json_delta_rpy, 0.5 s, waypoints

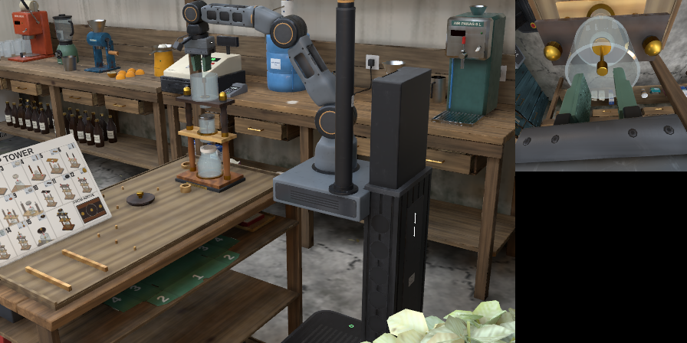R 545 84 441, 1 -7 -100, 99 12 0, 31. Base. Camera -890 1695 833, 56 -75 -34, -81 -59 -4

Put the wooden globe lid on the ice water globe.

{"arm": {"position": {"x": -24.3, "y": 119.9, "z": -5.8}, "rotation": {"roll": 3.1, "pitch": 0.3, "yaw": -3.7}}}
